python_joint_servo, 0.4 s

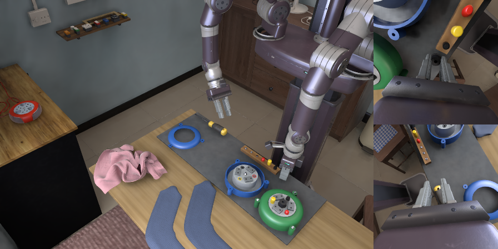R joints 26 35 68 82 85 37 -7, 323 -167 128, 16 59 -79, 97 -26 0, 27. L joints -5 42 77 60 133 0 -21, 326 166 29, 1 0 -100, -95 -30 0, 24. Torso joints 871. Base. Camera 1125 474 976, -50 -55 -67, -74 67 0
right.servo_j([0.452, 0.604, 1.178, 1.435, 1.476, 0.649, -0.119])
right.gripper.move(0.027)
left.servo_j([-0.082, 0.738, 1.346, 1.054, 2.329, 0.006, -0.370])
left.gripper.move(0.024)
torso.move(0.871)
base.move(0.000, 0.000, 0.000)

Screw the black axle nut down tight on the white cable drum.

left.servo_j([-0.077, 0.706, 1.290, 1.153, 2.323, 0.022, -0.361])
left.gripper.move(0.018)
